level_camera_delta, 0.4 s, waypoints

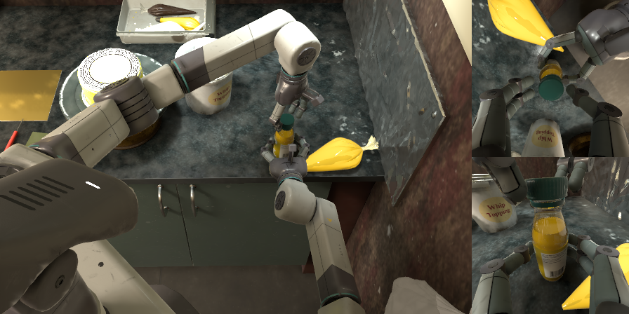R 126 967 734, -1 26 97, 100 0 1, 43, tips 0 -30 145, 12 30 146, -12 30 146. L 128 881 740, 0 100 0, -67 0 -74, 50, tips 0 34 145, 12 -33 147, -12 -33 147. Camera 1033, 0 82 58, 100 0 0

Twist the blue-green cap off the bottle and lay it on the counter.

R500500501500500500485t500523493i500482496m500482496 L498500500501500499478t500487500i500513499m500513499
